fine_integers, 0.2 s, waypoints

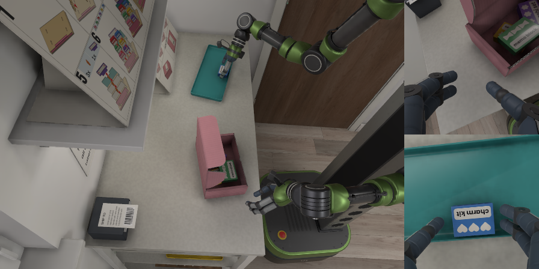R 458 -513 834, 25 -9 -97, -33 -95 0, 79, tips 0 -48 145, 12 48 146, -12 48 147. L 451 174 915, 63 -12 -77, -54 -78 -32, 41, tips 0 29 146, 12 -28 147, -12 -29 147. Base. Camera 711 508 1823, -10 -55 -83, -99 8 7
45775,-51297,83414,30292,-5091,4040,7894,0,-4823,14517,1151,4758,14638,-1151,4803,14659,45069,17403,91548,-26732,9922,-10242,4066,0,2930,14561,1152,-2841,14694,-1151,-2851,14708,0,0,0

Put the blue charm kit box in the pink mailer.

45755,-51355,82644,30289,-5087,4052,7963,0,-4863,14515,1152,4803,14637,-1152,4826,14659,45067,17384,91555,-26735,9920,-10251,4049,0,2946,14563,1152,-2820,14708,-1151,-2861,14702,-4,-3,0
